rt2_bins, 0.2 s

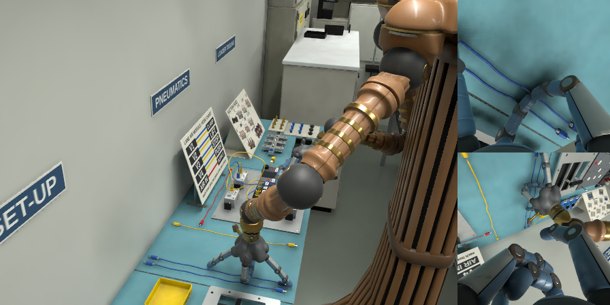R 382 118 289, 52 53 -67, 47 47 74, 0, tips 0 29 136, 30 0 179, 0 -24 90, -30 0 179. L 462 298 1, 0 0 -100, -5 -100 0, 0, tips 0 9 164, 146 0 157, 0 -8 164, -146 0 157. Base. Camera 252 1447 1071, 22 -87 -44, -97 -26 2

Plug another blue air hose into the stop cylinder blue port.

0 128 128 128 128 128 128 255 128 128 128 128 128 128 128 128 128 128 128 128 128 128 128 128 128 128 254 128 117 117 123 128 132 128 144 111 132 128 132 128 128 128
